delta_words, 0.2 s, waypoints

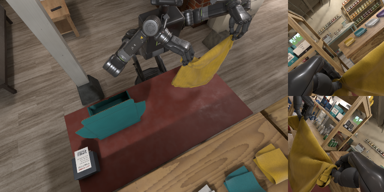R 169 535 486, 31 94 -15, 85 -34 -40, 0, tips 24 57 119, 21 72 125, 6 42 122, -12 55 122, -27 57 110. L 433 526 616, 12 94 -33, -34 35 88, 0, tips 14 -37 125, 22 -50 126, 2 -49 127, -12 -47 122, -27 -49 110. Base. Camera 932, -4 88 48, 100 5 0

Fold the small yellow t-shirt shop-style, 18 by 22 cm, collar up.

R left 16 down 13 away 25 tipaway 0t496519488i499484496m499495497r500500500l500500500 L left 13 down 8 away 26 tipaway 0t506461480i497521490m504513493r500500500l500500500 B500500500
